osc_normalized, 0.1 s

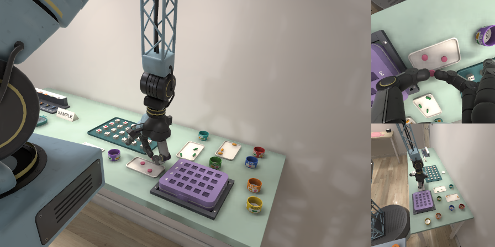R 547 -52 41, 6 9 -99, 53 84 10, 8, tips 0 -19 158, 30 116 165, 0 13 160, -30 117 164. Camera -148 -350 552, 87 23 -44, 29 -96 6

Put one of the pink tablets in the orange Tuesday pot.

[0.004, -0.132, 0.043, -0.010, 0.010, -0.190, 1.00, 0.000, 0.000, 0.000, 0.000, -0.005, 0.007, 0.000, 0.000, 0.000, 0.000, 0.000, 0.000]
